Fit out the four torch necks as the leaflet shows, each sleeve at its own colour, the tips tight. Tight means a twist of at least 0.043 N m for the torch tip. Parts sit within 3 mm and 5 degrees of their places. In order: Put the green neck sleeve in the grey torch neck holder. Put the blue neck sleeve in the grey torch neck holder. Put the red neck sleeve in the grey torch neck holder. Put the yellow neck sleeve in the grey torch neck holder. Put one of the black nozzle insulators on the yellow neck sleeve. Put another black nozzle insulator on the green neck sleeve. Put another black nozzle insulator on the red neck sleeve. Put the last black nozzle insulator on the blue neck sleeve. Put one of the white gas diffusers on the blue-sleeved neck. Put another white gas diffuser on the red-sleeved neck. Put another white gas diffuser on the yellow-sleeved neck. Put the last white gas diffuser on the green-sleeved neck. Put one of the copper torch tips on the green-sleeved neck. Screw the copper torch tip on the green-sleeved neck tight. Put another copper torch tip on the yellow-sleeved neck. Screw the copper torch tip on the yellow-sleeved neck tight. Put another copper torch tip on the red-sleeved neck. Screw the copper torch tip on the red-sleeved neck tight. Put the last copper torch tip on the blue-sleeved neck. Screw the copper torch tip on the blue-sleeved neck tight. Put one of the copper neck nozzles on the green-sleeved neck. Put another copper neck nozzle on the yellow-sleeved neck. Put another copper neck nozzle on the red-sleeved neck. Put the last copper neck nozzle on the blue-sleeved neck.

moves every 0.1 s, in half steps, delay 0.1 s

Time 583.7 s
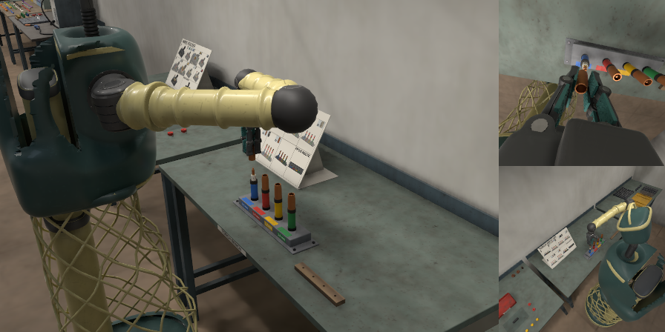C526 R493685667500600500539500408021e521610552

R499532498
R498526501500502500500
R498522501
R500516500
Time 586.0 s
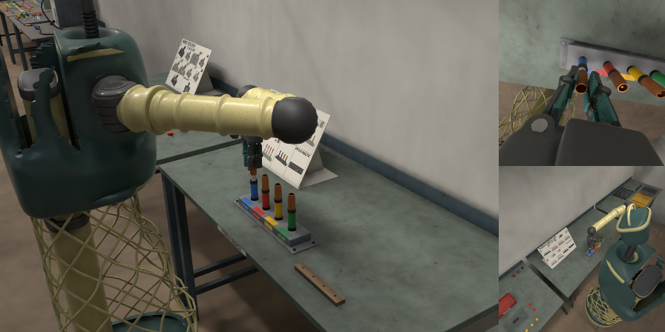C526 R493698666499600500539500408021e521617552

R501504502
R500504500
R498504501
R498506501
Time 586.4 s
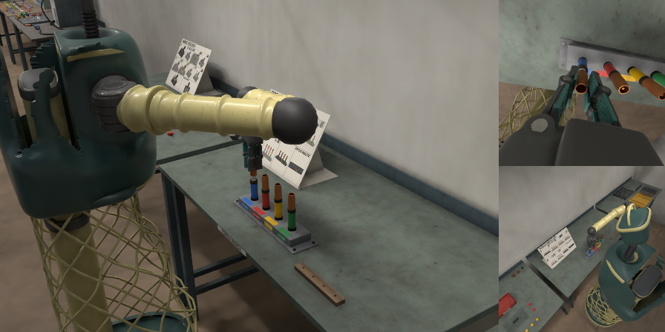C526 R493699666500600500539500408021e521618552

R498506501
R500506500
R500506500
R501508502
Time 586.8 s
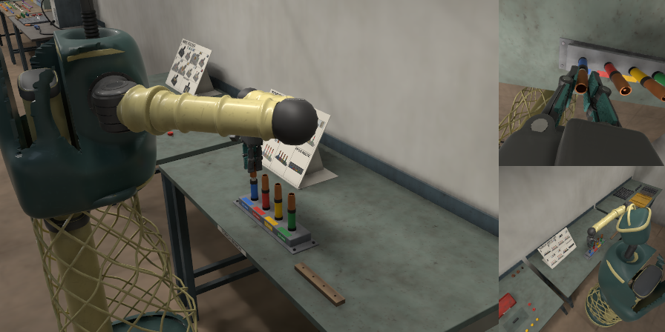C526 R493700666499600500539500408021e521618552

R501510502
R501510502
R501508502501500497500
R500508500
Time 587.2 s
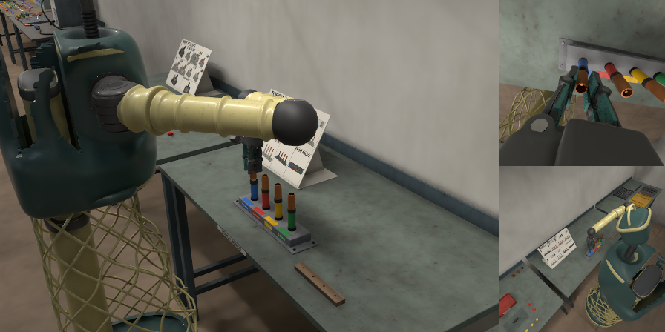C526 R493701666499600500539500408021e521619552

R500508500
R503510501
R503512501
R502514499
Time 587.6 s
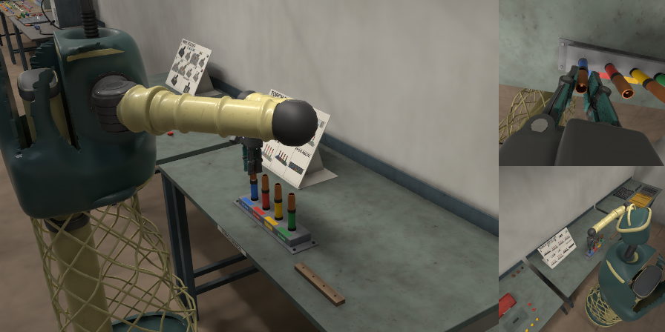C526 R493702666500600500539500408021e521619552

R502516499
R502516499
R503512501
R501512502
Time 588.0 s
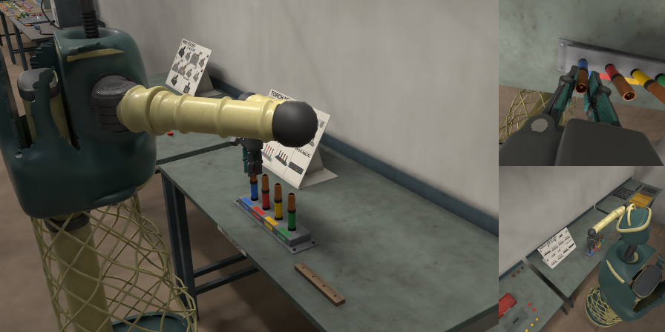C526 R493703666500600500539500408021e521620552

R501512502
R501514502
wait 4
R503506501
R503500501500500500517
hold
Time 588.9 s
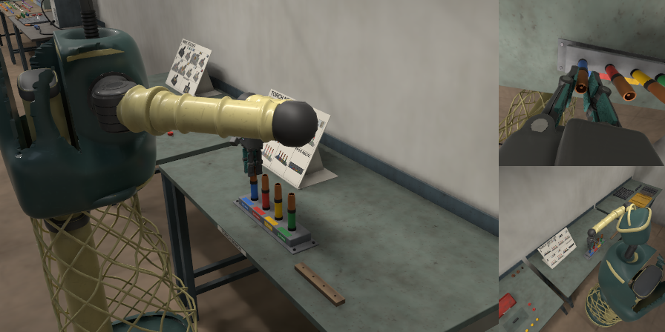C526 R493704666500600500539500408021e521620552

hold
R498498501
hold
hold
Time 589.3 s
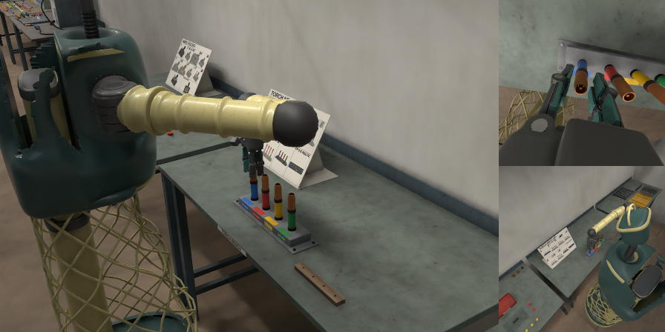C526 R493704666500600500539500408038e521620552

hold
R500492500
R500482500
R498472501e498498494
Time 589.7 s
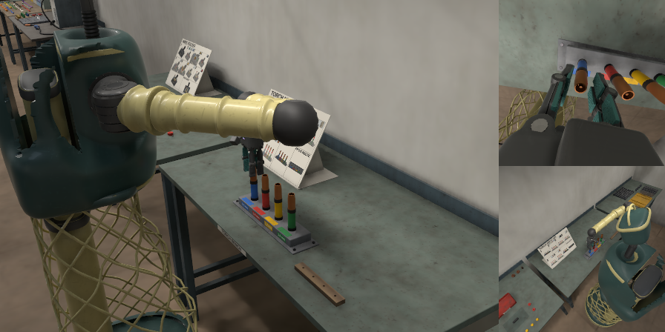C526 R493702666500600500539500408038e521619552

R498464501
R498456501
R498448501498500501516
R501434508e499470503
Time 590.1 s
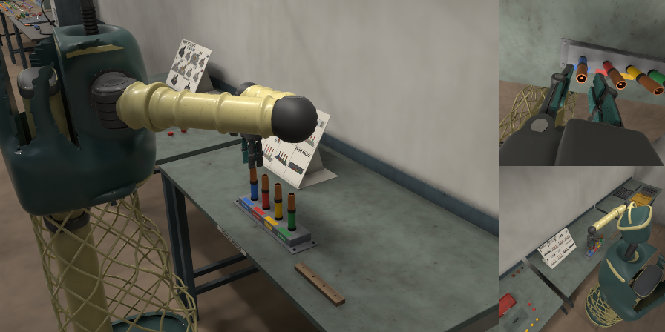C526 R493693666500600500539500408038e521616551

R500430517500500500535
R497434527
R496442536500500500515
R493456539
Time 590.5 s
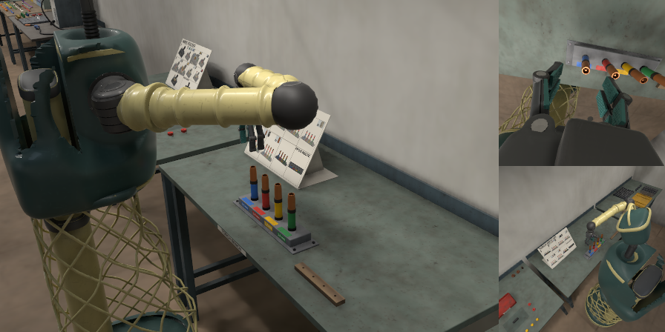C526 R493679670501600500539500408077e521609553

R496464536499500503510
R496470529e512488532
R496474525500500500506
R499480520
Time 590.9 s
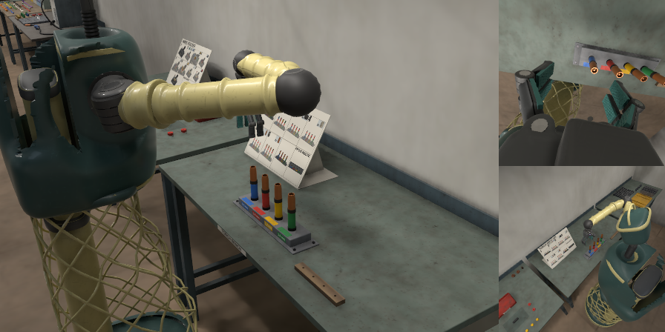C526 R492671677500600500539500408100e524604562

R498484518500500500504
R499486513
R500488511
R499490509500500500503
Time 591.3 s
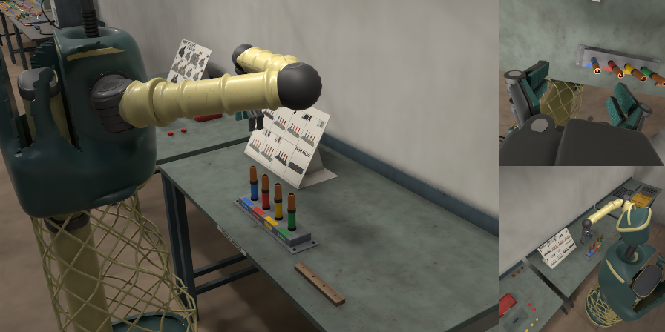C526 R492667681500600500539500408108e525601566

R498492507500500500504
R498496505
R500496504
hold
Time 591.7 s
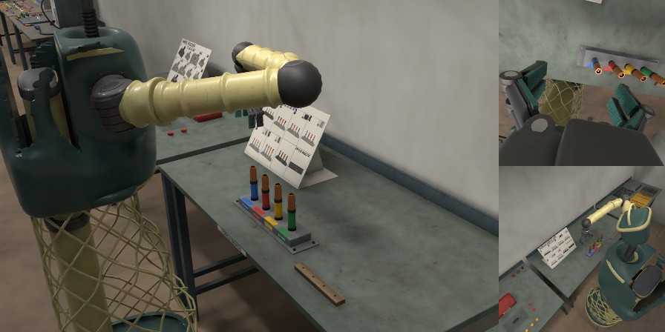C526 R491666682500600500538500408112e525600567

hold
hold
R498500501
hold
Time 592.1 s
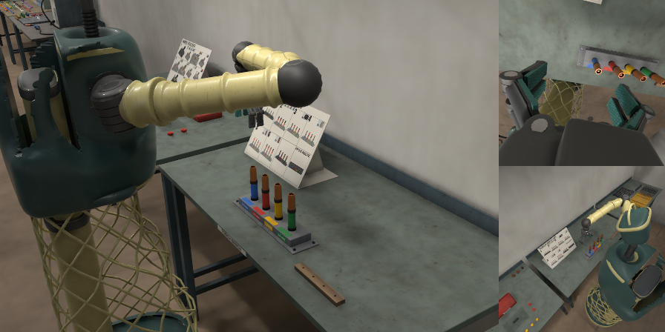C526 R491666682500600500539500408112e525600568

hold
hold
hold
hold
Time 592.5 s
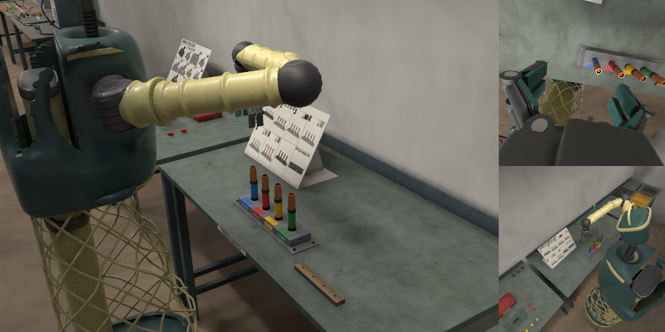C526 R491666682500600500539500408112e525600568

done
